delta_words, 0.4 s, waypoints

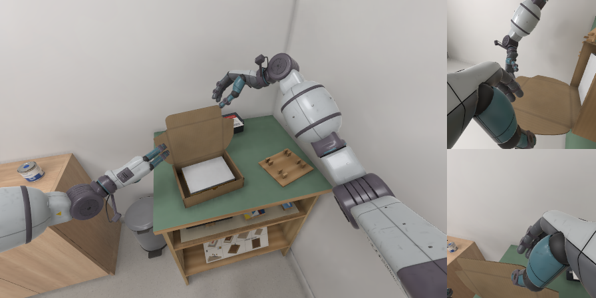R -14 358 685, -67 71 -23, -40 -8 91, 34, tips 21 31 153, 30 85 154, 6 85 154. L -253 510 515, 22 37 90, -77 63 -8, 76, tips 21 -10 153, 29 -106 154, 6 -106 154. Base. Head -3 42. Camera 1548, 0 67 74, 100 0 0

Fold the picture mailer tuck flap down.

R left 1 away 1 open 1t500499500i500500500m500500500 L left 27 down 2 away 3 tipaway 9 cw 9 tipleft 11 close 1t500500500i500500500m500500500 B500500500
